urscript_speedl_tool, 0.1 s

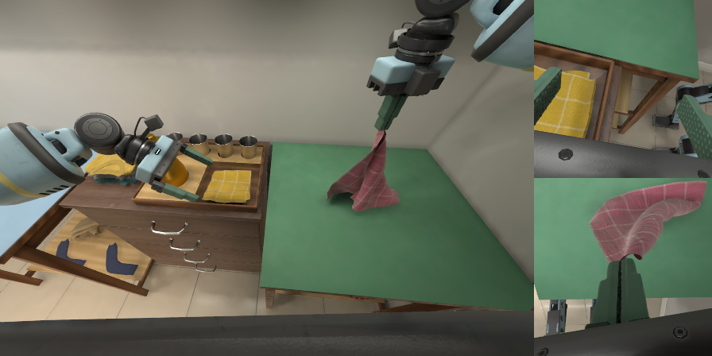R 252 212 342, 4 100 -2, 99 -4 16, 1. L -168 339 296, 81 58 -6, -7 -1 -100, 110. Base. Camera 511, 0 75 66, 100 0 0

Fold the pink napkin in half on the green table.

speedl(in_tool([0.014, -0.218, -0.114, 0.00, 0.02, -1.22]), a=5) # right
rq_move(255) # right
speedl(in_tool([0.000, 0.000, 0.000, 0.00, 0.00, 0.00]), a=5) # left
rq_move(0) # left
set_base([0.000, 0.000, 0.00])
